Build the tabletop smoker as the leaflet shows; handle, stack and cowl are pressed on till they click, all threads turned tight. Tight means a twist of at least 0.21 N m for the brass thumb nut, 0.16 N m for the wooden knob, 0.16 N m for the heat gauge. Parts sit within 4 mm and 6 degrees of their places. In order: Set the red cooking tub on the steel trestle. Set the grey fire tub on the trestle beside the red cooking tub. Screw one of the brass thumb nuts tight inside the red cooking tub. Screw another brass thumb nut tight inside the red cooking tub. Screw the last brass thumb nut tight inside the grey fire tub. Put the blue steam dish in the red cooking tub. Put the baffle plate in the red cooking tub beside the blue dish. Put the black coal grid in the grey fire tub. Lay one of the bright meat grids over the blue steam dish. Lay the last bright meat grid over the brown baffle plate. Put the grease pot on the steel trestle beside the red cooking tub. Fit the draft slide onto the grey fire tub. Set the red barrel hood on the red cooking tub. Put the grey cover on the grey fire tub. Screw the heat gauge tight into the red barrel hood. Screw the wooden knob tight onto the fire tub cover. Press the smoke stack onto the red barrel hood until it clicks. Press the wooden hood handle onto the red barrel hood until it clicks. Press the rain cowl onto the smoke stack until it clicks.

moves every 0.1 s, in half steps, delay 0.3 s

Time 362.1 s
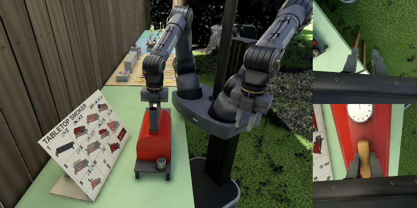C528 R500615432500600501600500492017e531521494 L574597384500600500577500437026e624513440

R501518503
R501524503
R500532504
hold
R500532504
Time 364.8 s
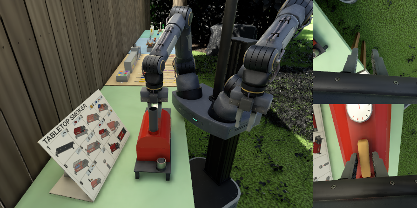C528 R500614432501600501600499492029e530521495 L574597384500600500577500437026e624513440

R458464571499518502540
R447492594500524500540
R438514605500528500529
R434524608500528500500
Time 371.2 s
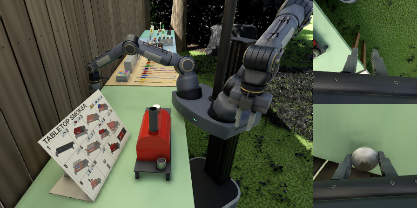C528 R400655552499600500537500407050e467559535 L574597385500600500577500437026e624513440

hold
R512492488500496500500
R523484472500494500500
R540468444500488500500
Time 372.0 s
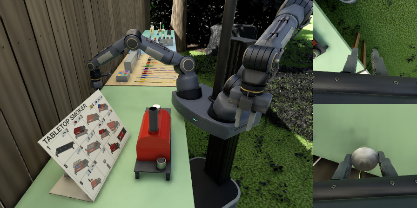C528 R405649544499600499543500410050e471552532 L574597385500600500577500437026e624513440

R572446401498478499500
R571446403498478499500
R571448403501478498500e565454469
R572448401501476498500e565460469
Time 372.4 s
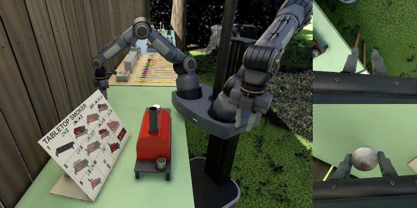C528 R421638522499600500558500418050e483536522 L574597385500600500577500437026e624513440

R573446399500476500500e564464475
R573446404500478500500
R572448405499478497500
R569448403498478499500
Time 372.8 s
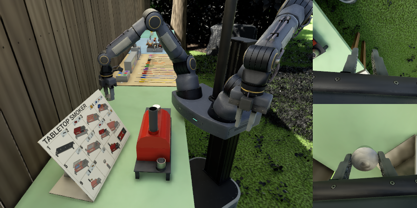C528 R436627501500600500571500430050e497525516 L574597385500600500577500437026e624513440

R569448403500478500500
R571448403500476500500
R570450404500478500500e542494476
R572448401498478499500e541498471
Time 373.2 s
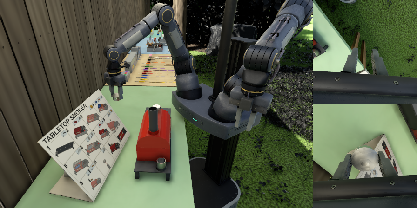C528 R451615479500600500582500442050e510519513 L574597385500600500577500437026e624513440

R570448404500478500500
R570448404500476500500
R571448403500476500500
R571448403498478499500
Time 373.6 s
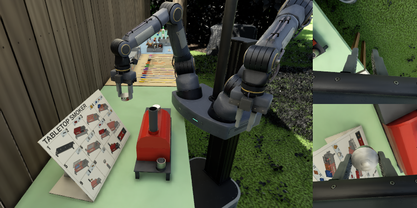C528 R466604457500600500590500457050e519517508 L574597385500600500577500437026e624513440

R570448404498478499500
R569448406498478499500
R569450406500478500500e519534439
R563460417500480500500e518540438
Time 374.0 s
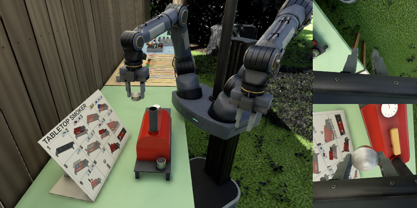C528 R481593436500600500596500473050e525519500 L574597384500600500577500437026e624513440

R551474433498484499500e510538448
R531498460498490499500
R515516483498494499500
R504514498
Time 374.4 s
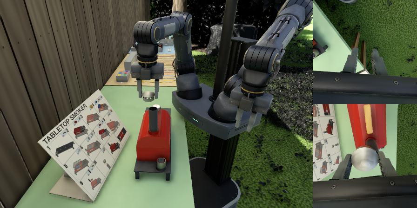C528 R497583414500600500600500490050e529528485 L574597384500600500577500437026e624513440

hold
hold
hold
hold
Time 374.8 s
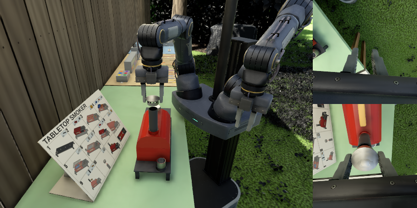C528 R498586411500600500600500493050e530529484 L574597385500600500577500437026e624513440

R501498505
R500498507
hold
R500498504
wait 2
R501508503
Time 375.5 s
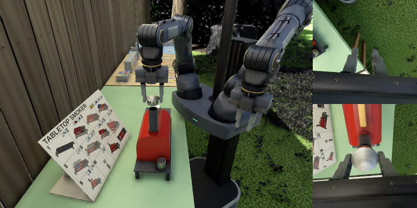C528 R498586412500600500600500493050e530529484 L574597384500600500577500437026e624513440

R501520505502500501500
R501524505
R501518503
R501518503
R501516503
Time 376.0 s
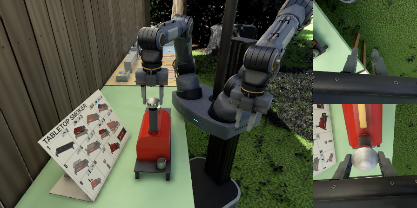C528 R498589412500600501600500493050e530529484 L574597384500600500577500437026e624513440

R501514503
R502512504
hold
R501500503
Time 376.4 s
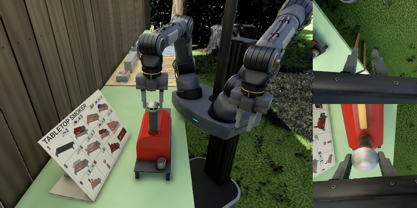C528 R498593412500600501600500493050e530529484 L574597384500600500577500437026e624513440

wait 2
R501508503
R501516503
R501524503
R501532503
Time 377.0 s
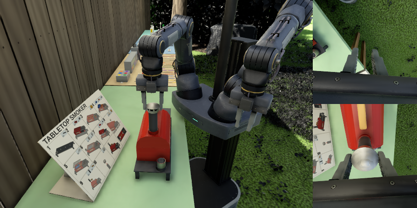C528 R498594412500600500600500493050e530529484 L574597385500600500577500437026e624513440

R501532503
hold
hold
R501522503
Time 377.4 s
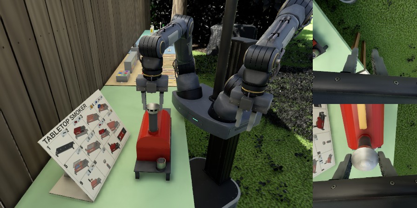C528 R498594412500600499600500493050e530529484 L574597385500600500577500437026e624513440

R501514503
R502506504
R502500504
R501498503
R501496503
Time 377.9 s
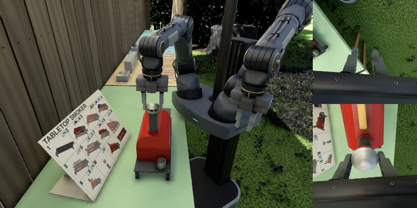C528 R498594412499600500600501493050e530529484 L574597385500600500577500437026e624513440

hold
R502494504
hold
hold
R501494503500500500513
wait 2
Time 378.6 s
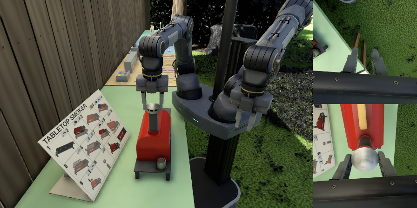C528 R498594412500600501600500493050e530529484 L574597384500600500577500437026e624513440

hold
R500498504
R500484507
R500464512
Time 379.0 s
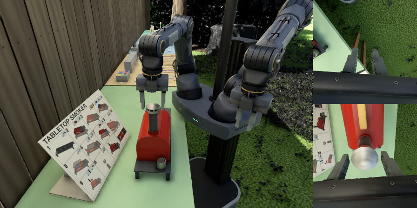C528 R498593412499600500600501493063e530529484 L574597385500600500577500437026e624513440

R496436535
R491416562
R486424591
R482446613e509442591
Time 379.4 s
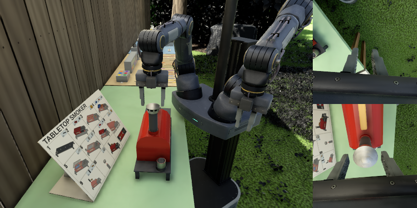C528 R498588414500600501600500493063e530529485 L574597384500600500577500437026e624513440

R480480621e509448598
R483510611e504460591
R487522585e502474568
R493518552
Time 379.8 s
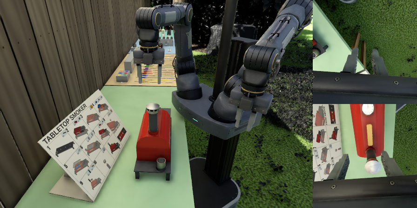C528 R494574437500600500600500493063e531515506 L574597385500600500577500437026e624513440

R497510524
hold
hold
hold
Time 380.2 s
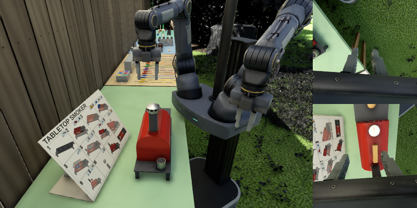C528 R492578449500600500600500493063e532511516 L574597385500600500577500437026e624513440

hold
hold
hold
hold
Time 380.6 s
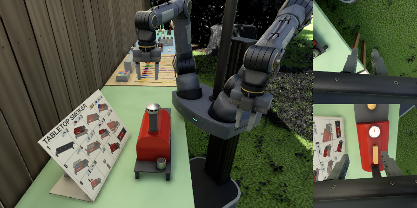C528 R492578449500600501600500493063e532511516 L574597385500600500577500437026e624513440

hold
hold
hold
hold
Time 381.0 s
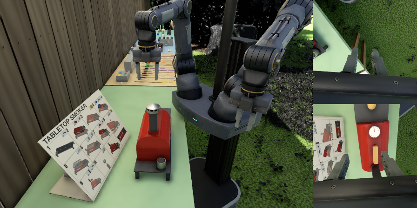C528 R492578449500600501600500493063e532511516 L574597385500600500577500437026e624513440

hold
hold
hold
hold
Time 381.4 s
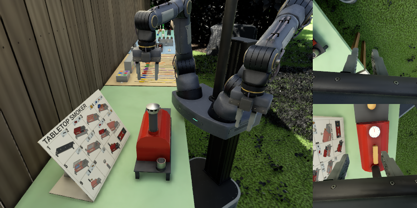C528 R492578449500600501600500493063e532511516 L574597385500600500577500437026e624513440

done
